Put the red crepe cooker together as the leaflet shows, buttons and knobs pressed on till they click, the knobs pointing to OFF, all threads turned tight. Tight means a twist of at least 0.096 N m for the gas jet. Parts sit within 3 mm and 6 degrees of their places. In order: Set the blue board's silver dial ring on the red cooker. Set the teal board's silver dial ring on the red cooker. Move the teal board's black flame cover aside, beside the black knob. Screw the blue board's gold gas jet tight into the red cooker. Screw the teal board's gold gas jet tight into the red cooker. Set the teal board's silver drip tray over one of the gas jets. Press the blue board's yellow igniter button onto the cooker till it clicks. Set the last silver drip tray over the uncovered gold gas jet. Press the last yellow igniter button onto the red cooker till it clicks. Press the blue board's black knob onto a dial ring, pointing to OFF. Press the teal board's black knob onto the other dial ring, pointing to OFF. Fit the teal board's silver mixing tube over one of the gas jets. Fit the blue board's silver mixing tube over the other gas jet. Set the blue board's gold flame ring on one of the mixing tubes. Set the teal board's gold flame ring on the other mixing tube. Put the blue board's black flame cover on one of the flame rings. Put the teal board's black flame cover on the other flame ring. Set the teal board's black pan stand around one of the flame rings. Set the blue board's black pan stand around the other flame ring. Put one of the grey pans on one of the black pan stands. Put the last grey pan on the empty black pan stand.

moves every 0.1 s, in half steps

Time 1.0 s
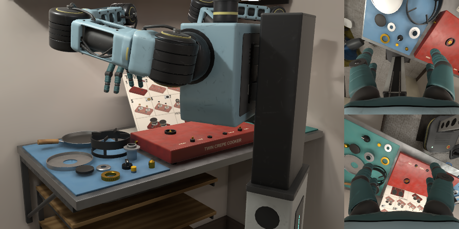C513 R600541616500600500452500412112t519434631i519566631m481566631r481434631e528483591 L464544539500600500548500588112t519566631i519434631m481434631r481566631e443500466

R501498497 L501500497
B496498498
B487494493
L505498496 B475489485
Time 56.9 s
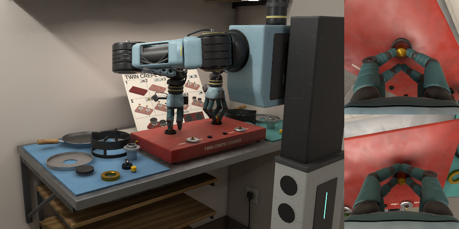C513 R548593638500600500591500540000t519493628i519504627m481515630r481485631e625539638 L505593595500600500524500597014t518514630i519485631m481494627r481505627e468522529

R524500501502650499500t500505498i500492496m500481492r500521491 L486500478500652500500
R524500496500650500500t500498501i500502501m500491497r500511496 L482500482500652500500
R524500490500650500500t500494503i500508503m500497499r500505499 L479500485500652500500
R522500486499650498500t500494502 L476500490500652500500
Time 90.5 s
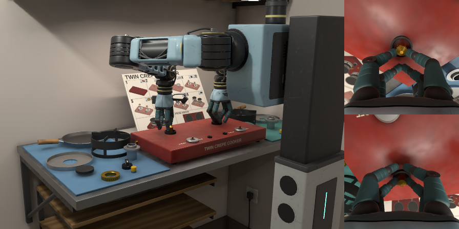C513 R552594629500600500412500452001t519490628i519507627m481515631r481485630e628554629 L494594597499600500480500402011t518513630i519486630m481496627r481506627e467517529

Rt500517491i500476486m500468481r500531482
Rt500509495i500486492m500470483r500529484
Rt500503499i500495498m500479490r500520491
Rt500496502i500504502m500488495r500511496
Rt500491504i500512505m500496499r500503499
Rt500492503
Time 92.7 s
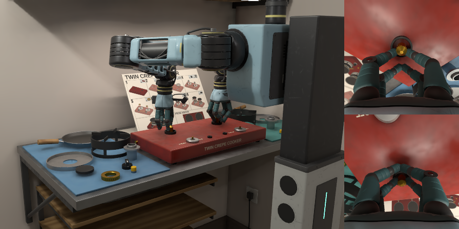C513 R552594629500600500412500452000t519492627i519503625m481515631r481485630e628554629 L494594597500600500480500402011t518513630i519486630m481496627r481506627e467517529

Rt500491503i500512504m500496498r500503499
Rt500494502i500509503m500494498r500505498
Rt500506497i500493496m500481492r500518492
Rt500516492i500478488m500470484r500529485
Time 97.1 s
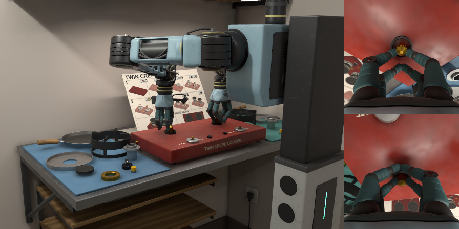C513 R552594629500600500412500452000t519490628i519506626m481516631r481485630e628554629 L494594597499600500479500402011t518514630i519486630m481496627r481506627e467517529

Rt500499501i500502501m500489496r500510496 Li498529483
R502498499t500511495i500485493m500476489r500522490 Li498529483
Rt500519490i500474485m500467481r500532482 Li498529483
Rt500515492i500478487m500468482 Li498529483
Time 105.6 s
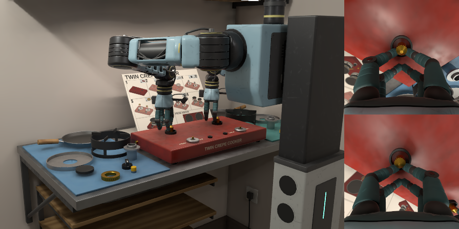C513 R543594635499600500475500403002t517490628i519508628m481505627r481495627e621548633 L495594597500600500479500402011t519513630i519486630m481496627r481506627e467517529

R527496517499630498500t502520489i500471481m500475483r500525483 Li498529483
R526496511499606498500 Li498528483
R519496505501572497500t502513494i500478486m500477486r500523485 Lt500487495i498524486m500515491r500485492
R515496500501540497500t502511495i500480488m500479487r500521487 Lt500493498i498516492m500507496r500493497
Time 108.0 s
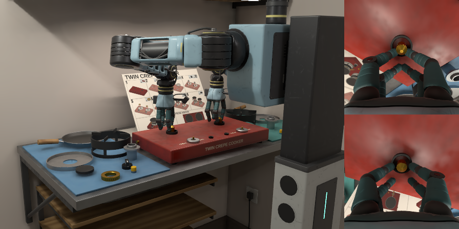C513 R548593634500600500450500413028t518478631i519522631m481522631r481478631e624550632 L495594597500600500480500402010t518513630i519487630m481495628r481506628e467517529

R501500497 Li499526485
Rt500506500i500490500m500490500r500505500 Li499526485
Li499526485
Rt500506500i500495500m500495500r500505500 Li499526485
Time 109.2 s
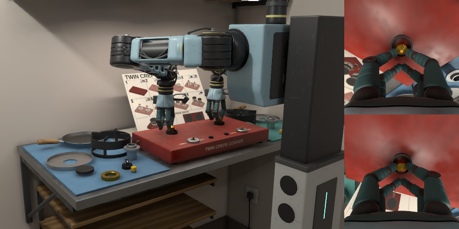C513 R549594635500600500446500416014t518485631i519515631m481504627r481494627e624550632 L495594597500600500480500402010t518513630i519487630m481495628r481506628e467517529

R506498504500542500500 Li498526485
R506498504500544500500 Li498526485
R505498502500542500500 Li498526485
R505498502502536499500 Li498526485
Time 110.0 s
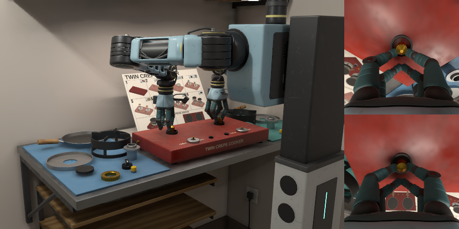C513 R550594636500600500421500439013t517486630i519515631m481504627r481494627e625552631 L495594597500600500480500402010t518513630i519487630m481495628r481506628e467517529

Lt500493498i498515493m500506497r500494497
Lt500496499i498512495m500503499r500497499
Li498512494m500504498
Rt501516493i499475488m500485491r500515491 Lt500496499i499509497m500503499r500497499
R501496497t501505498i500491497m500495497r500505497 Lt500498499i499503499m500501499r500499499
R501492497t500499500i500501500m500501500r500499500 L501492497t500501500i500499500m500499500r500501500
R501470497t500497500i500503500m500503500r500497500 L500472496t500503500i500497500m500497500r500503500
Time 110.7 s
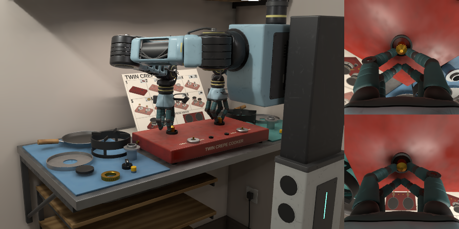C513 R550593636500600500420500439017t517484631i519517631m481505628r481492628e625552631 L495593597500600500480500402014t518515631i519484630m481493628r481508628e467517529

R506446500500498500500t500499500i500500499m500501500r500499500 L499448492500496500500t500501500i500500499m500500499r500500499
R522434510500494500500t500499500i500501500m500501500r500499500e513458525 L494434476500484500500t500502500i500499500m500498500r500502500
R543438525500486500500t501500500m500506501r500496501e539438531 L488438455500470500500t500507500i500494500m500489501r500509501
R573454545500472500500t501499500i500501500m500508502r500494502e571428529 L477454429500450500500i500494501m500487502r500512502
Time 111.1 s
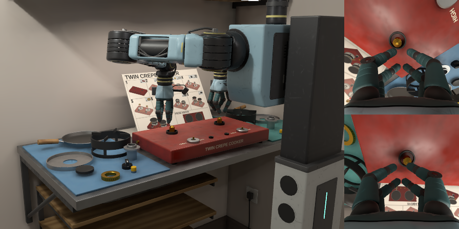C513 R554584638500600500424500436019t517483631i519518631m481509628r481489628e627546634 L494584593500600500490500401022t518519631i519481630m481488629r481513629e465513525

R597470562500460500500t501499500m500509503r500493503e594438513 L470472406500434500500m500488502r500511502
R613486570499452498500t501499500m500507502e606444499 L466488391500420500500i500497501m500492502r500507502
R620494576499448498500r500496501e605452487 L464498381500414500500r500504501
R623500577500446500500m500503501r500498501 L462502377497410499500r500503501
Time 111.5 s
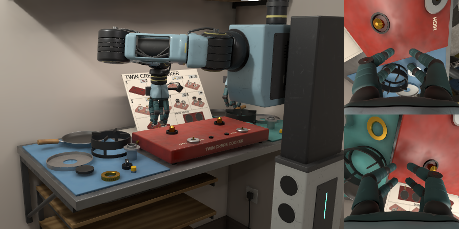C513 R572581651500600499443499418020t518482631i519518631m481517630r481483631e644536636 L489581576500600501533501406029t518523631i519478631m481478631r481521631e462512507

R624502579502444499500 L459506376497410499500
R624504579502444499500r500499500 L461508373497408499500m500499500
R623506577502444499500r500499500 L461512375498408501500
R623506577502446499500 L461518375498408501500
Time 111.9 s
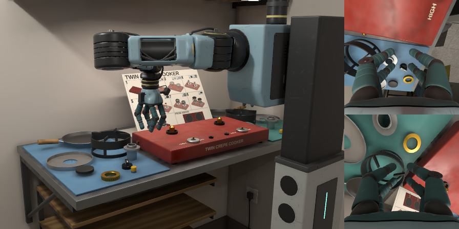C513 R592582664499600499472499404020t518482631i519518631m481518631r481482631e659528631 L482582556500600501575501434029t518523631i519477631m481477631r481523631e464514484

R623510577502446499500 L462526377498410501500
R621518578502446499500 L461536380497410499500
R620530576502446499500 L462544383497410499500
R612548571502448499500 L467550395498418501500
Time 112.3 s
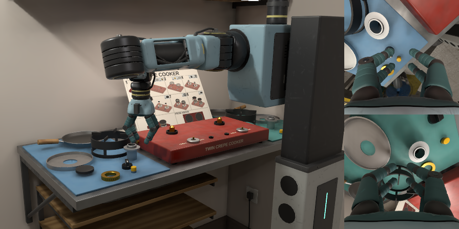C513 R611586677499600499502499400020t518482631i519518631m481518631r481482631e667523626 L476588536501600500598500480029t518523631i519477631m481477631r481523631e473516463

R600566563501452497500 L470556406498428501500e561510427
R573576545501464497500 L475558419498448501500
R544574527502478499500 L479554435500468500500
R520554511 L486538456500484500500
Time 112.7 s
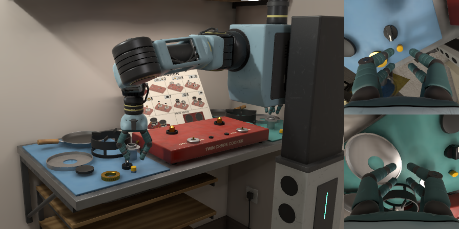C513 R623597685500600499521499402020t518482631i519518631m481518631r481482631e668524626 L472597524501600500600499508029t518523631i519477631m481477631r481523631e482518453

L494520474
R501510497
R501502497502500499500
hold
hold
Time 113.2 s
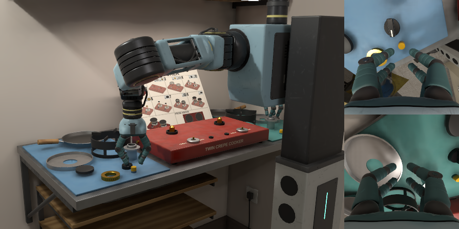C513 R624600685500600500522500402020t518482631i519518631m481518631r481482631e668525626 L472599522500600500599500510029t518523631i519477631m481477631r481523631e484518451

hold
R498498496
R497498497
R497498497
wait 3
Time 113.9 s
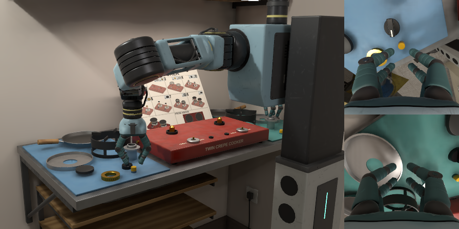C513 R623600685500600500522500402020t518482631i519518631m481518631r481482631e668525626 L472599522500600500599500510029t518523631i519477631m481477631r481523631e484518451

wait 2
R499512498 L499514498
R499526498 L499528498501500502500
R499536498 L500538500
R499538498 L500538500
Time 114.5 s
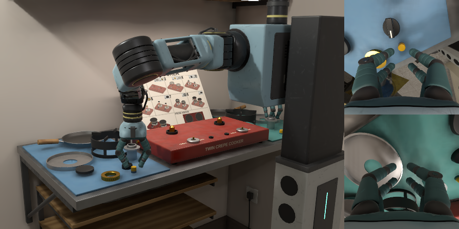C513 R623603685500600500522500402020t518482631i519518631m481518631r481482631e667526626 L472602522500600500599500510029t518523631i519477631m481477631r481523631e483517452

R499532498 L501532497
R501524497t500504500i500495500m500495500r500505500 L501524497t500495500i500505500m500505500r500495500
R501514497 L501516497
R499508498t500504500m500495500 L499510498500500500500i500505500r500495500
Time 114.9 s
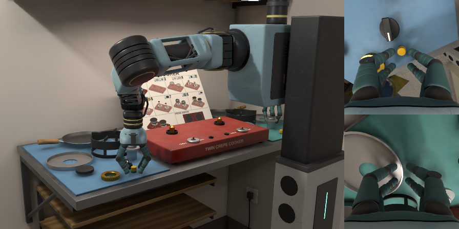C513 R623608685500600500522500402015t518485631i519515631m481515631r481485631e666528626 L472607522500600500599500510023t518519631i519480631m481480631r481520631e481517454

Rt500504500i500495500m500495500r500505500 Lt500495500i500505500m500505500r500495500
Rt500504500i500495500m500495500 Li500505500m500505500r500495500
Rt500504500i500495500m500495500r500504500 Lt500496500i500505500r500495500
Rt500504500i500495500m500495500r500504500 Lt501500500i500501500m500505500r500495500
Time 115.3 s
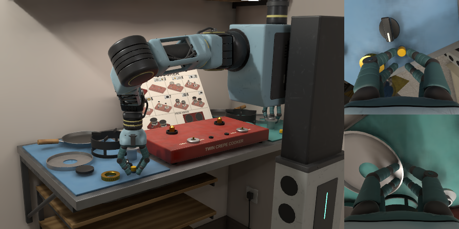C513 R623608685500600500522500402005t518489631i519510631m481510631r481489631e666528626 L472608522500600500599500510015t518515631i519484632m481485631r481515631e480517455

Rt500504500i500495500m500495500r500504500 L501500497t500501500m500505500r500495500
Rt500504500i500499500m500499500r500504500 Lt500492497i500513495m500510496r500490496
Rt500499500m500500499r500502500 Lt500478489i500532482m500528483r500472483
Rt500512494i500479489m500479489r500519490 Lt500468480i500545465m500539467r500461467
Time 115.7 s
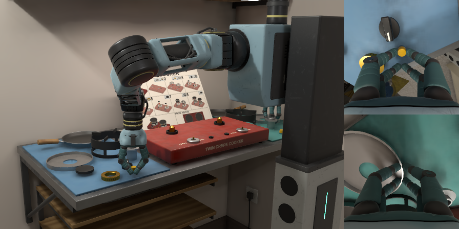C513 R623608685500600500522500402001t518492631i519509632m481508632r481491631e666528626 L472608522500600500599500510012t519514630i519486631m481494628r481505628e480517455

Rt500524484i500462471m500462471r500536473 L500492500t500468480i500545464r500465469
Rt500532476i500454455m500454455r500544457 L500478500t500470481i500545463
Ri500456456m500456456r500543458 L502460504500498500500t500469481i500546461m500535469r500464468
R501498497t501530477i500457457 L503444512500496500500t500469480i500547460m500536468r500464467
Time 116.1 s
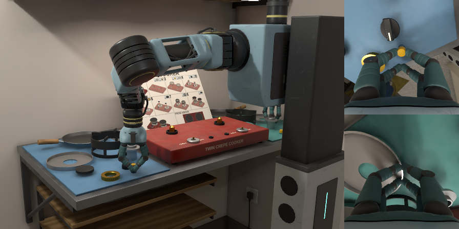C513 R623608685500600500522500402000t518494629i519505630m481505630r481494630e666528626 L472605523500600500599500510010t519513629i519486631m481495627r481504628e481517454

R501484497 L506434526500492500500i500547459
R501460497 L512434545500488500500
R501428493502498499500 L520440559500486500500
R505398485502496499500 L532448571500484500500
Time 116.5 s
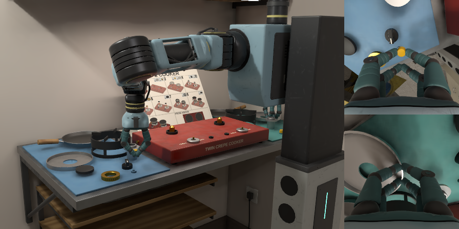C513 R623603685500600500522500402000t518494629i519505630m481505630r481494630e667526626 L473594529499600500599501516010t519513629i519486631m481495627r481504628e479517456

R507378471500494500500 L542458576500482500500
R508370458500492500500 L551466576500480500500
R504376438498488501500 L557474576502480499500
R497386419500486500500 L563478573502480499500
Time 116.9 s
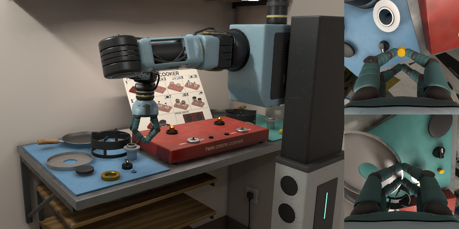C513 R624584680500600501526501403000t518494629i519505630m481505630r481494630e673516621 L481588542499600499596501526010t519513629i519487631m481495627r481504628e470516468

R481400402498484501500 L569482571502480499500e455488601
R464418392498482501500 L571486568502480499500e460486607
R444436387497480499500 L574488564502480499500e472486609
R427452387497480499500 L575490562502480499500e478488609
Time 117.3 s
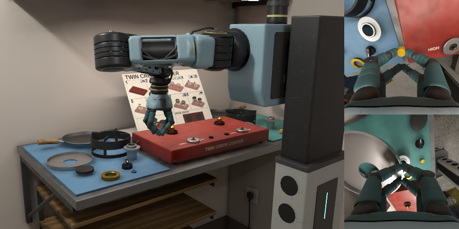C513 R619569663500600501535501406000t518494629i519505630m481505630r481494630e679507615 L492585554499600499593501537010t519513629i519487631m481495627r481504628e463514485

R414464391498478501500 L581492560502480499500
R403474397498478501500 L582494557502482499500
R397482402498476501500 L585494554501482497500
R391490404498474501500 L588496550501480497500
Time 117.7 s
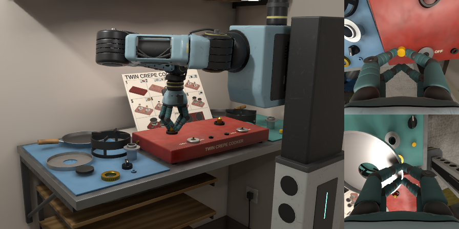C513 R605564647501600501547500412000t518494629i519505630m481505630r481494630e676512619 L505584564499600500588501547010t519513629i519487631m481495627r481504628e461513504

R388498408499472503500e420584572 L589498548501480497500
R385504411499472503500e403588573 L591500542502480499500
R387514415499472503500 L593502537502480499500
R386526418501472502500e375576558 L595504532502480499500
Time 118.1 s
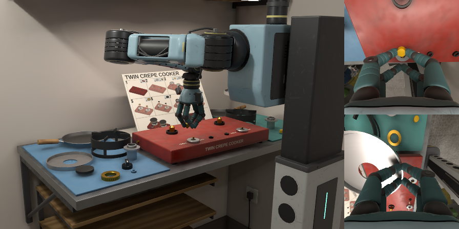C513 R587565632500600500560500420000t518494629i519505630m481505630r481494630e661526630 L520584572499600499582501557010t519513629i519487631m481495627r481504628e465513522

R391544424500472500500e378562546 L593506526502482499500
R399562434500474500500 L591508521501486497500
R418574449501478502500 L582508514
R443578467 L568508508501496497500
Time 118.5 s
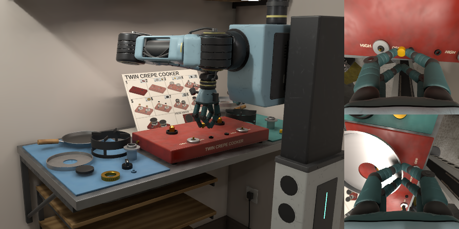C513 R570574622501600500571499430000t518494629i519505630m481505630r481494630e642536636 L535585577499600499577501564010t519513629i519487631m481495627r481504628e471515538

R469566483 L550506501
L530504499500498500500
R496518495t501529478i500457456
hold
